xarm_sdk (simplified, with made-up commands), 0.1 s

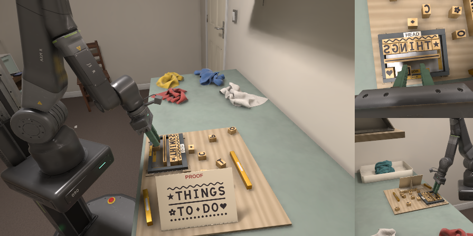R 348 183 73, 34 9 -94, 44 -90 8, 28. Base. Camera 681 -294 519, -38 76 -53, 92 39 -9
arm.set_servo_cartesian([347.9, 182.9, 72.8, 175.2, -20.2, 27.6])
arm.set_gripper_position(217)
base.move(0.0, 0.0, 0.0)

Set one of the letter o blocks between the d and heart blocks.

arm.set_servo_cartesian([376.2, 163.9, 75.2, 171.1, -18.9, 28.5])
arm.set_gripper_position(264)
